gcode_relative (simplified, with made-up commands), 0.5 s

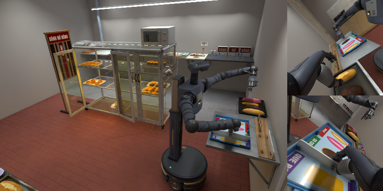R 447 -197 47, 0 11 -99, -13 99 11, 2, tips 15 39 125, 24 55 125, 6 55 126, -10 43 56, -22 42 51. L 486 392 231, 4 -25 -97, -14 96 -26, 68, tips 15 -5 124, 24 -88 126, 6 -88 125, -10 -40 66, -21 -39 60. Base. Camera 564 -1518 959, -53 73 -42, 82 57 -5

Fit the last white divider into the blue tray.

T1 G91 G1 X0.0 Y0.0 Z0.0 A0.0 B0.0 C0.0 S23.9
T1 M100 (thumb) -0.3 -10.8 0.3
T1 M100 (index) 0.0 9.8 0.2
T1 M100 (middle) 0.1 9.8 0.2
T1 M100 (ring) 0.2 -1.5 5.5
T1 M100 (little) 0.6 -2.1 4.1
